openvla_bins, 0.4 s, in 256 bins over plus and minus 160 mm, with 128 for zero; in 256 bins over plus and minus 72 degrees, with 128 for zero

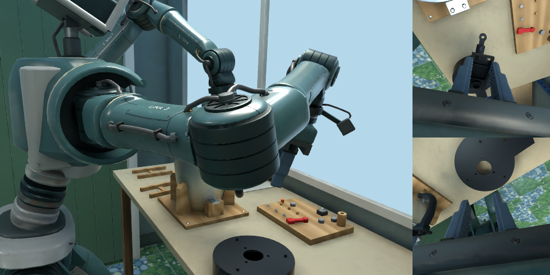R 133 73 657, -27 90 34, -2 35 -94, 34. L 64 24 844, 16 97 16, 98 -15 -9, 26. Base. Camera 1207, 1 -98 -21

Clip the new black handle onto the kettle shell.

136 133 122 120 109 99 80 111 142 161 129 80 134 0 128 128 128
